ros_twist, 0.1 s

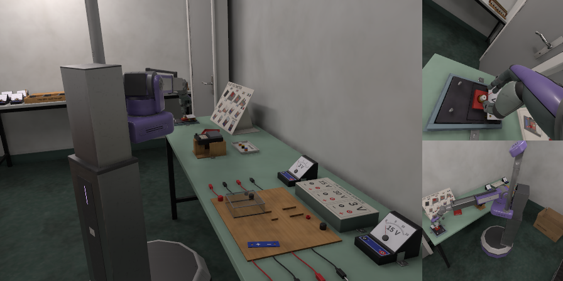R 703 504 88, 0 0 -100, 78 62 0, 27, tips 15 26 122, 23 68 123, 6 68 123, -9 31 79, -18 32 70. Base. Camera -777 -1274 606, 67 68 -31, 71 -71 -4

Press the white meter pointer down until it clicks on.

twist: {linear: {x: 0.000, y: 0.000, z: 0.000}, angular: {x: 0.00, y: 0.00, z: 0.44}}
gripper: {position: 0.025}
thumb: {thumb_x: 0.000, thumb_y: 0.000, thumb_z: 0.000}
index: {index_x: 0.000, index_y: 0.000, index_z: 0.000}
middle: {middle_x: 0.000, middle_y: 0.000, middle_z: 0.000}
ring: {ring_x: 0.000, ring_y: 0.000, ring_z: 0.000}
little: {little_x: 0.000, little_y: 0.000, little_z: 0.000}
cmd_vel: {linear: {x: 0.000, y: 0.000}, angular: {z: 0.00}}
